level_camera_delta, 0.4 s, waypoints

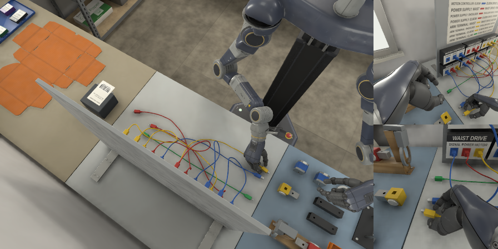R 298 1041 227, 45 80 -41, -68 0 -74, 12, tips 15 28 124, 15 66 126, 6 44 74, -10 40 66, -22 39 59. L 409 783 111, -51 79 35, 73 17 67, 12, tips 15 -27 125, 15 -66 125, 6 -43 74, -10 -40 66, -22 -39 59. Base. Camera 1056, -2 92 38, 100 3 0

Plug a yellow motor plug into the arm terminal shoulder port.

R500500500500500500492t500505500i501493500m500500500r500500500l500500499 L500500500500500500499t500500500i500500500m500500500r500500500l500500500 B500500500
